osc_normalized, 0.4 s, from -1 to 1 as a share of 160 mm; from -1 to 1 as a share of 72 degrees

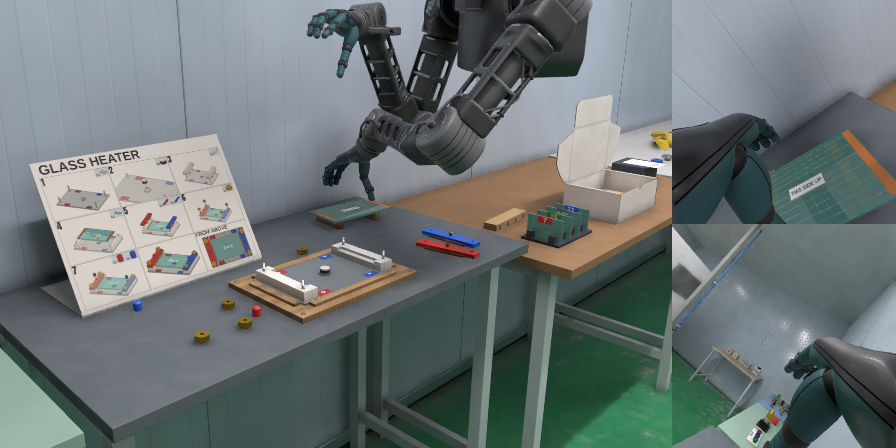R 420 41 449, 46 54 -70, 44 54 71, 96, tips 15 -12 123, 21 106 124, 4 106 125, -13 107 122. L 314 -187 87, 4 -9 -100, -48 87 -10, 96, tips 15 22 116, 21 -115 117, 4 -117 118, -13 -120 114. Base. Camera 746 1420 546, -22 -92 -31, -97 24 0

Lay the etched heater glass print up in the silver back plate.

[0.000, 0.000, 0.000, 0.000, 0.000, 0.000, -1.00, 0.000, 0.000, 0.000, 0.000, 0.000, 0.000, 0.000, 0.000, 0.000, 0.000, 0.000, 0.000, -0.003, -0.020, -0.087, 0.000, -0.005, -0.032, -1.00, 0.000, 0.002, 0.002, 0.000, -0.005, 0.003, 0.000, -0.006, 0.002, 0.000, 0.000, 0.000, 0.000, 0.000, 0.000]
